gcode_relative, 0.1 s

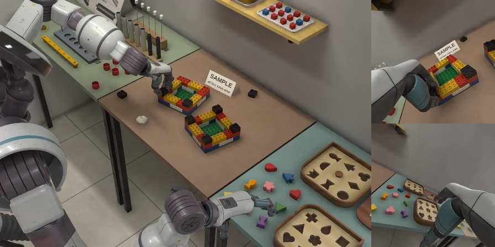R 595 -498 188, 38 -4 -93, 92 -11 38, 119, tips 21 -14 152, 30 130 154, 6 130 154. L 706 283 67, 7 4 -100, -90 -43 -8, 25, tips 21 -36 152, 29 -82 154, 5 -82 154. Base. Camera 94 -1107 1281, 34 65 -68, 89 -46 -1

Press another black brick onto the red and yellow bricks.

T2 G91 G1 X-0.3 Y-0.6 Z6.5 A0.0 B0.0 C0.0 S11.7
T2 M100 (thumb) -1.0 10.5 2.5
T2 M100 (index) 0.0 -7.0 1.5
T2 M100 (middle) -0.5 -4.0 1.0
